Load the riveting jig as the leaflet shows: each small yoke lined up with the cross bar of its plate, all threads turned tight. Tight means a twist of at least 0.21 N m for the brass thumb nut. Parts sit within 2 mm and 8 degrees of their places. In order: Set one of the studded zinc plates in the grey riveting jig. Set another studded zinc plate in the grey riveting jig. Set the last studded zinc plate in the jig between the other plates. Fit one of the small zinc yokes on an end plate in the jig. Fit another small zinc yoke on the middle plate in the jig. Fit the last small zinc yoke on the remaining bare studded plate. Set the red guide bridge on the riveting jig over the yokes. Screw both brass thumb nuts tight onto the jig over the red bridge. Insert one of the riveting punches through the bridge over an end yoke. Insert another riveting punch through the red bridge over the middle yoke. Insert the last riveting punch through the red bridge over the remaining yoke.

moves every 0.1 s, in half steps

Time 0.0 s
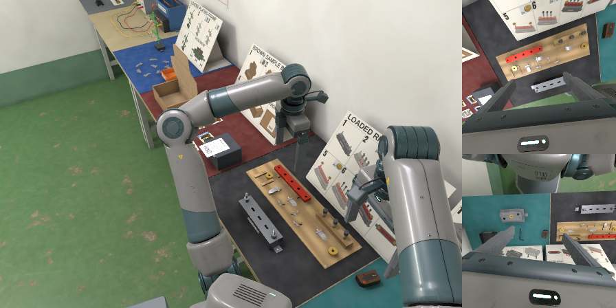C542 R562657356500600500468500595128e552622278 L534684454500600500532500405128e454642441

R499498497 L499498497
R498496496 L499494497
R498488496e501490503 L499486497e502490501
R498476496e501478503 L498474496e502478501
R499462497e502462501 L498462496e499464502
R499452497e501454503 L498452496e501454503
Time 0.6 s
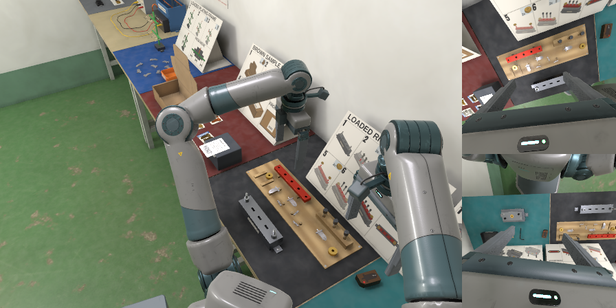C542 R562653356500600500468500595128e552619278 L534681454500600500532500405128e454639441

R499442497e501450505 L499442497e503448499
R498436496e499450509 L499434497e504446498
R498440496e500452507 L499438497e504446498
R499444497e501452505 L499444497e503450499
R499448497e502452504 L498448499e502452501
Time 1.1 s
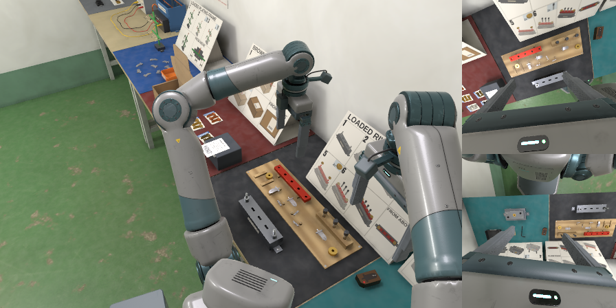C542 R562640356500600500468500595128e551607279 L534668454500600500532500405128e454627440

R499452497e501452503 L498450499e501452503
R498450496e501452503 L499448497e501452503
R498452496e502452501 L498450496e501452503
R498448496e501452503 L498448496e502450501
R499452497e501452503 L498450496e501452503
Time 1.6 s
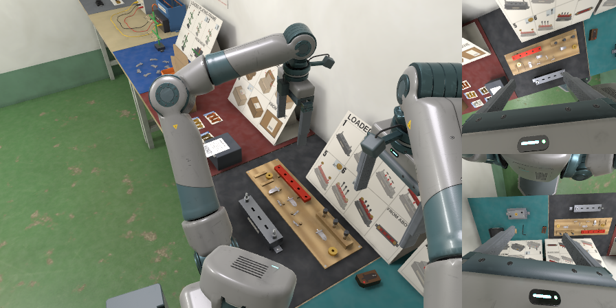C542 R562629356500600500468500595128e551596279 L534657454500600500532500405128e454616440

R499450497e501452503 L499450497e502452501
R498450496e501452503 L499450497e502452501
R498450496e501452503 L499448497e502452501
R498450496e501452503 L498450496e502452501
R499450497e501452503 L498450496e502452501
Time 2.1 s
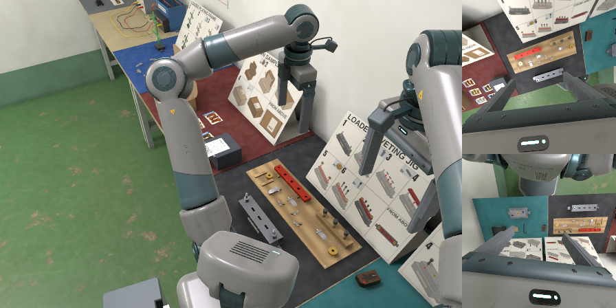C542 R562618356500600500468500595128e551585279 L534646454500600500532500405128e454605440

R499452497e502452504 L499450497e501452503
R498450496e502452504 L499448497e502452501
R498450496e501452503 L499450497e502452501
R498454496e502452501 L498454496e501454503
R498464496e502454497 L498464496e499458506
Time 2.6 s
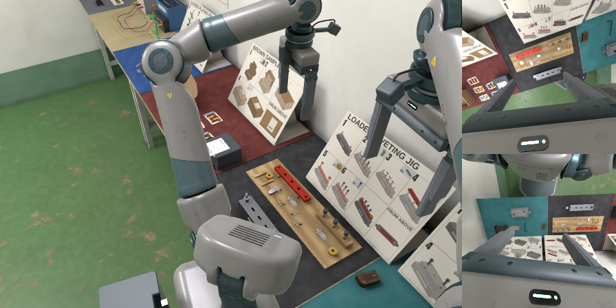C542 R562608356500600500468500595128e551574278 L534635454500600500532500405128e454594440

R499478497e504468498 L498476496e499472506
R499490497
hold
hold
hold
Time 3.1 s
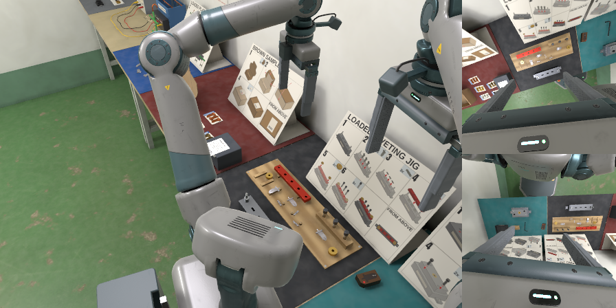C542 R562605356500600500468500595128e552570278 L534632454500600500532500405128e454590441

hold
B499502501
B497508502
B495516505
L493500503 B491526508
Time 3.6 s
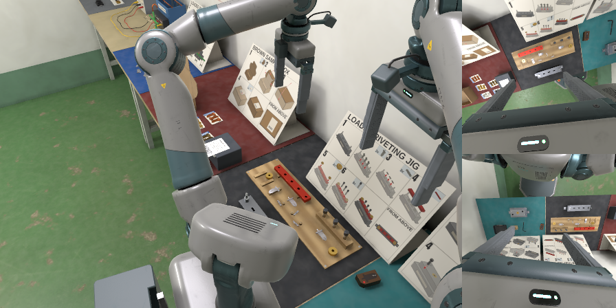C542 R560605358499600500468500595128e550570281 L531632457500600500532500405128e450590443

B488535511
B485542513
B483548515
L498498499 B481553516
B480557517
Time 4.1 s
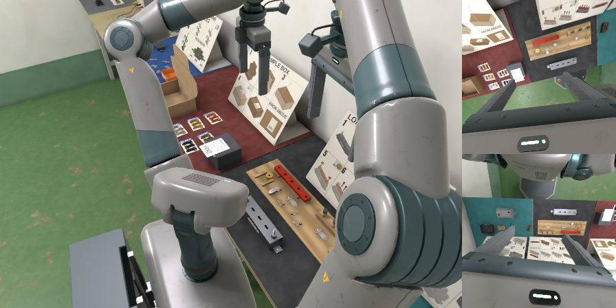C542 R539605386500600500462500593128e535570305 L504632483500600500538500407128e428590462

B478560519
B478562519
B478562519
B478560519
B479557518
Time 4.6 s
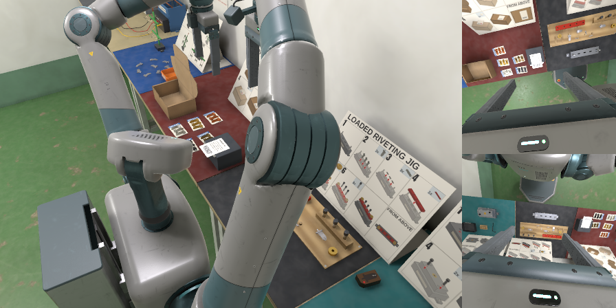C542 R510605418500600500456500590128e513570336 L468633512500600499545499410128e394590485

B482552516
B484547515
B486541513
B488533510
R499498495 B491524507
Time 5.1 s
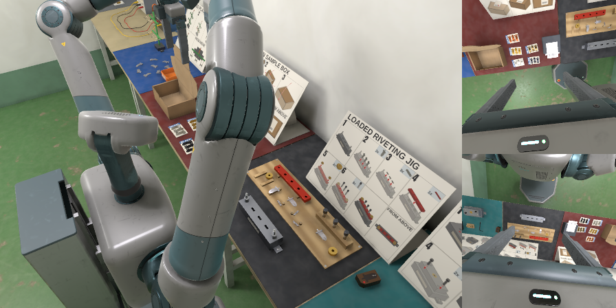C542 R490605438500600499451501587128e496570358 L443633530500600499549499413128e370590500

B494516505
hold
hold
hold
hold
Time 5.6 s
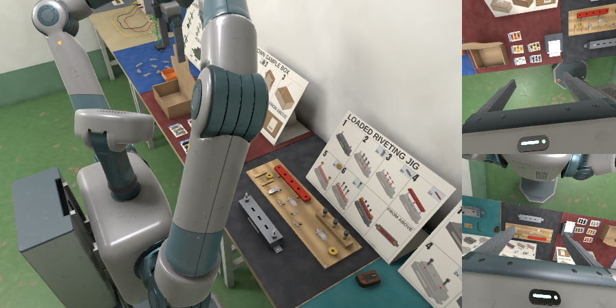C542 R488605440500600500451500587128e493570361 L441632531500600500549500413128e365590502

hold
hold
hold
hold
hold
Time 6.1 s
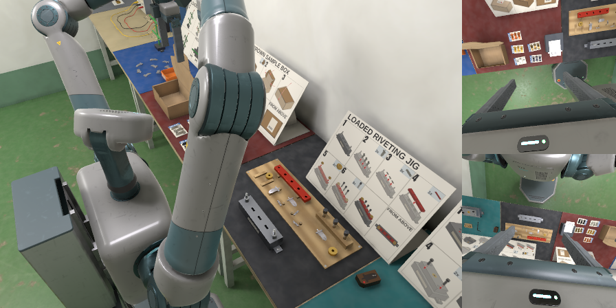C542 R488605440500600500451500587128e492570361 L441632531500600500549500413128e365590503

hold
hold
hold
hold
L498498496
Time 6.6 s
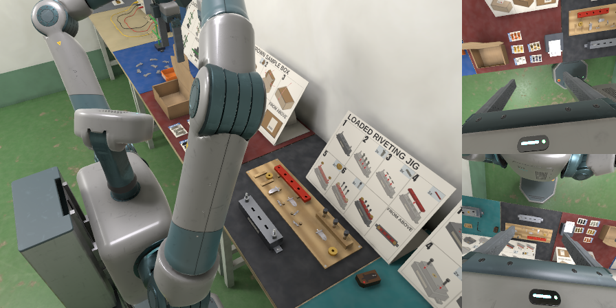C542 R488605440500600500451500587128e492570361 L441632531500600500549500413128e365590503

L494498499500498500500
L487500502499496497500
L481504505499494497500
L474506508498492496500
L469508509498492496500
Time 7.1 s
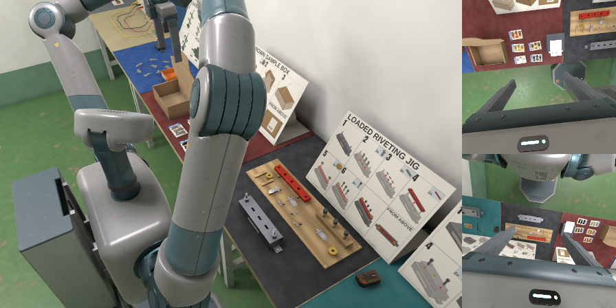C542 R488605440500600500451500587128e492570361 L438633533502600499552498415128e362592503

L463510511498490496500
L461514511496488495500
L457516514496488495500
L454522514494486494500
L451526515494486494500
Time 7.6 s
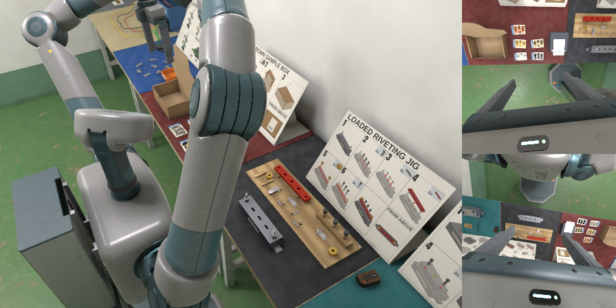C542 R488605440500600500451500587128e493570361 L429637536506600496559493420128e353599505

L451530515491486495500
L452536513491486495500
L453542512490486494500
L454546510490486494500
L459550510488486493500
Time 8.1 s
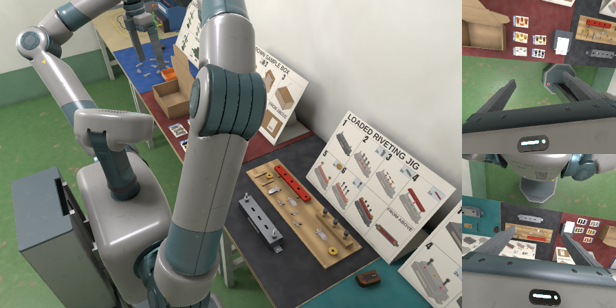C542 R488605440500600500451500587128e493570361 L417647540513598489568483429128e342612508

L464554509487486495500e463572522
L470558508487488495500e467578527
L478562506487490495500e473582530
L486562503487492495500e479582532
L494564499486494496500e487584534
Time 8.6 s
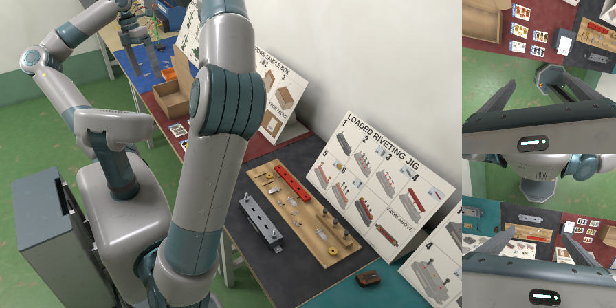C542 R488605440500600500451500587128e493570361 L412661542520596480573472437128e334629513

L503564495488496497500e495584536
L510564494488496497500e502584539
L519562492489498498500e512584542
L528558489488502500500e521578543
L536554487490504501500e528572542
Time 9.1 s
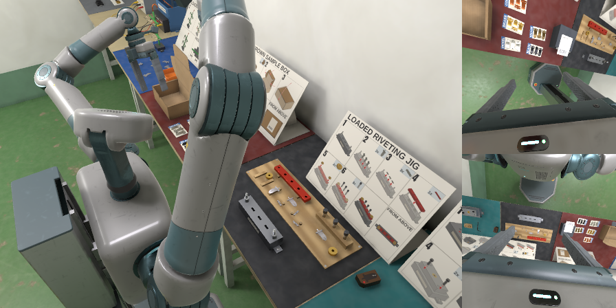C542 R488605440500600500451500587128e493570361 L415674541522593472573465441128e334648522

L541548485492504502500e536570545
L545544483495506501500e542562543
L551538481496506502500e548558545
L553532478498508503500e552550542
L558524477501508503500e559538542
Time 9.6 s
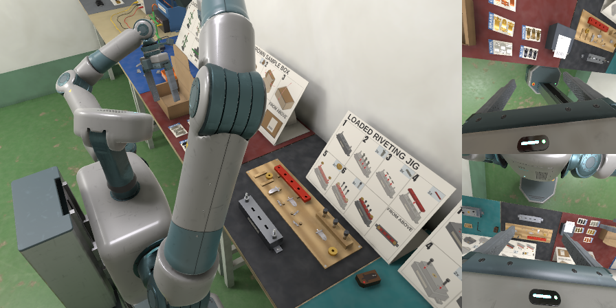C542 R488605440500600500451500587128e493570361 L427685538519592466571463440128e344662531

L558518477502510504500e561530541
L559512475504510505500
L557508476506510506500
L555504475509510505500
Re499500506 L552498475509508505500e562498528
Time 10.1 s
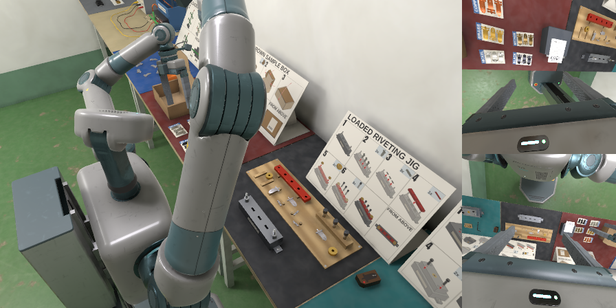C542 R488605440500600500451500587128e493570361 L440688533512594469567469433128e358667540

L549494476511508504500e560490524
L549490476513508505500e562480521
L548486475515508506500e562476521
L541484478515506506500e555476517
L535482481516506505500e548474513
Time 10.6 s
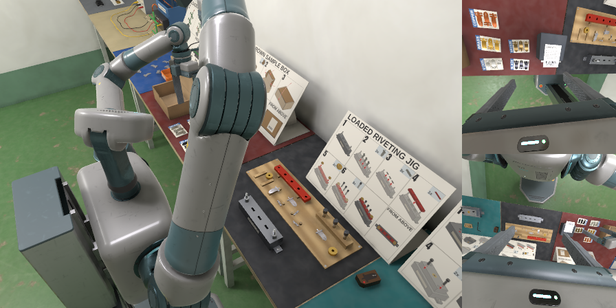C542 R488605440500600500451500587128e492570361 L450686529506597478565479427128e372663545

L531482483516504505500e548470510
L528482484514504504500e543468507
L525482485514504504500e536470505
L523482486515502502500e533472503
L519482488515502502500e529470501
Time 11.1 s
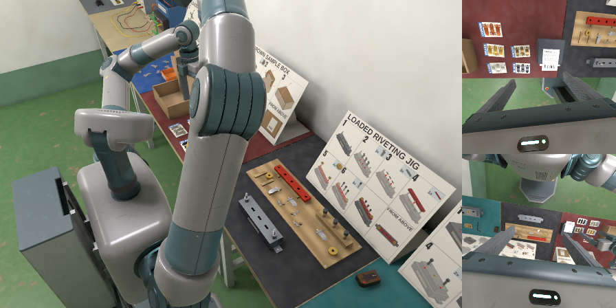C542 R488605440500600500451500587128e492570361 L456683526503599488563489423128e381656547

L516482489512502503500
L513482489511502502500
L512484491511500502500
L509488493508500502500e517480499
L506488494508500502500e510482499
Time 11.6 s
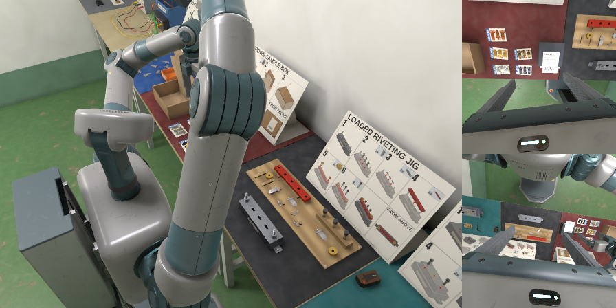C542 R488605440500600500451500587128e492570361 L459680525500600498563498422128e387651547

L503490495e505486499
L500492496504500500500
L500496496
hold
hold
hold
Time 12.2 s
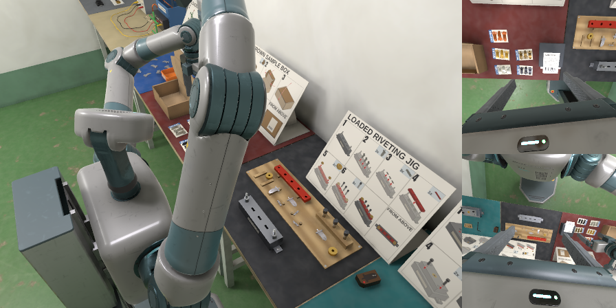C542 R488605440500600500451500587128e492570361 L460679524500600500563500422128e388649547

hold
hold
L499496495
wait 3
R504516500499500502460
R511536504498500503460
R523570512495500509460
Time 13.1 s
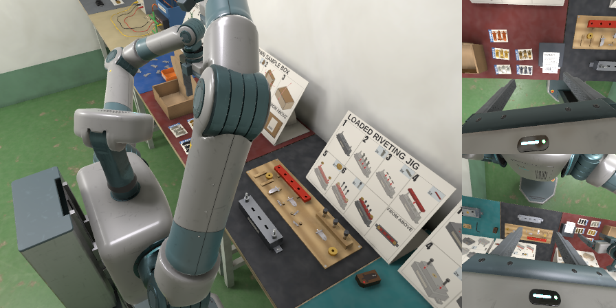C542 R489609441499600499451500587088e494570361 L460678524500600500563500422128e388649547

R531596518495500513460e555524517
R539618524494500515460e566532523
R540630526492500516460e570538530
R543636526492500516500e575546538 L498496496
R542636527492500516460e577552543
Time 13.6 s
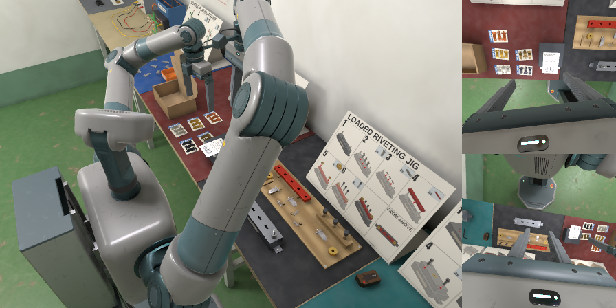C542 R498637447486599492451500587034e508577367 L460678524500600500563500422128e388649547

R542636527492502516484e576560548
R542636527492502516500e573566553
R544636528492500516500e571572556
R544636528492500516500e568578557
R542636527492500516500e566586561
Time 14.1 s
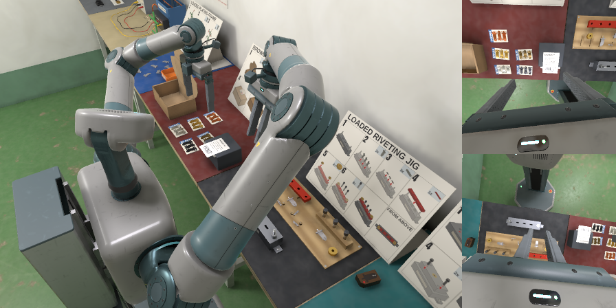C542 R508668455473595485451500587032e525592378 L460678524500600500563500422128e388649547

R543636526492500514500e562592560
R542636527492500514500e558600563
R544636528494502515500e554606562
R542636527492502516500e548614564
R542636527492500516500e541622564
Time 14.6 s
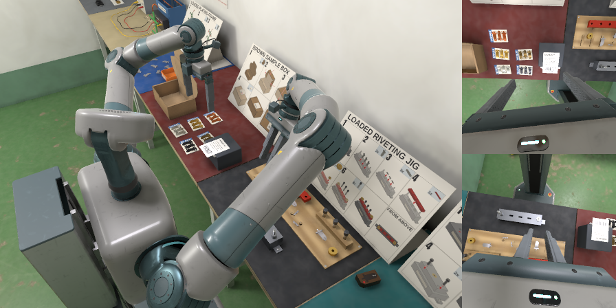C542 R517699461461590479452500588032e537614392 L460678524500600500563500422128e388649547

R542636527494500515500e534628564
R542634527492500514500e525636564
R539624524493500512500e513628559
R532610521494500510500e509626547
R522582513496500507500e508608533
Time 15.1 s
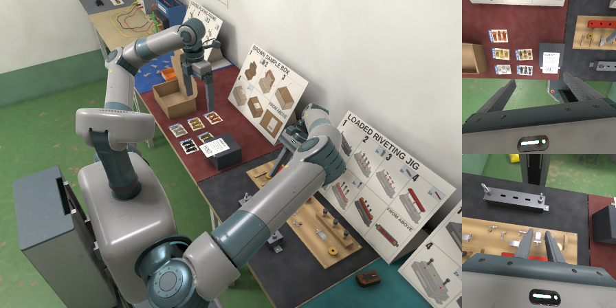C542 R526725467452584474452500588032e543643405 L460678524500600500563500422128e388649547

R512556507e505576519
R506526501e501538510
R501510498500500500500e495516509
R499500497e496510507
Re496508507
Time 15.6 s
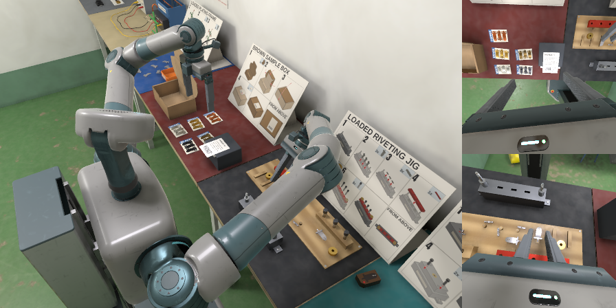C542 R527733469450582472452500588032e544652407 L460678524500600500563500422128e388649547

hold
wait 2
R499496495
hold
R499496495
hold
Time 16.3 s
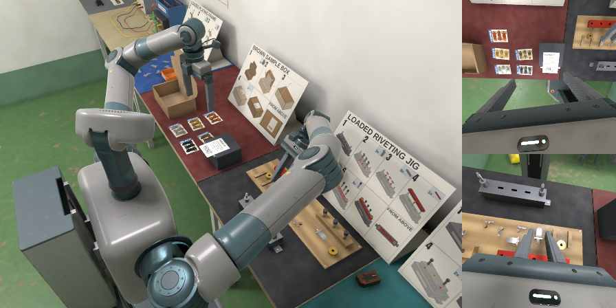C542 R527732468451582472452500588032e544652407 L460678524500600500563500422128e388649547

hold
R498510496502502501500
R497522498
R497530498
R497528498499500502500
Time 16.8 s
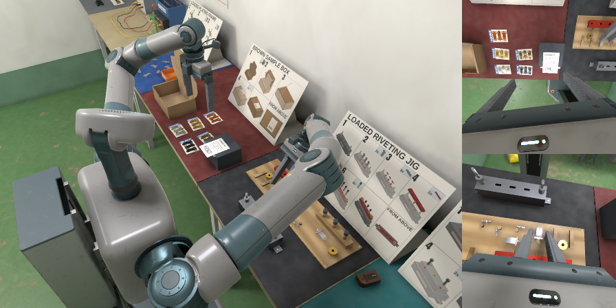C542 R527736468450582473452500588032e545654406 L460678524500600500563500422128e388649547

hold
R498508496
hold
hold
hold
R499498497501500498497
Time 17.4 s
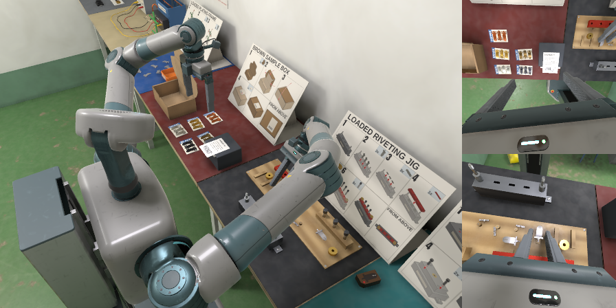C542 R527738468449582473452500588032e544656407 L460678524500600500563500422128e388649547

R499498497501500498496
hold
R499498497500500500497
hold
R499498497500500500497
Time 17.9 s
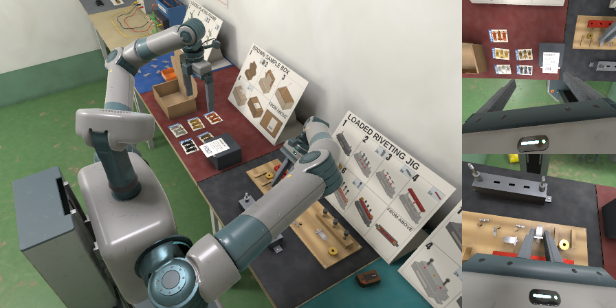C542 R527738468450582473452500588024e544656407 L460678524500600500563500422128e388649547

hold
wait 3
R498490496500502500500
R498484496497506501500
R493476491489516498500
R489472487480530495500
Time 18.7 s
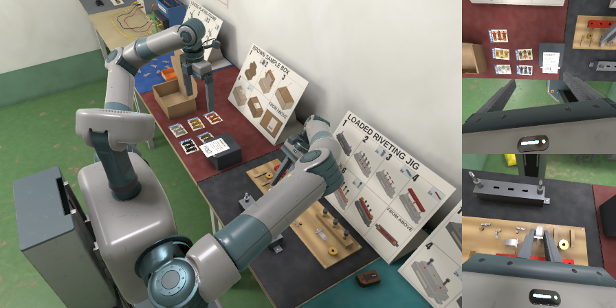C542 R526736468449581473458504591024e545654406 L460678524500600500563500422128e388649547

R485472479467546489500
R482476475455560485500e501486494
R478480471447570483500e502486497
R476482470443574482500e506494490
R477482468441574481500e505492491
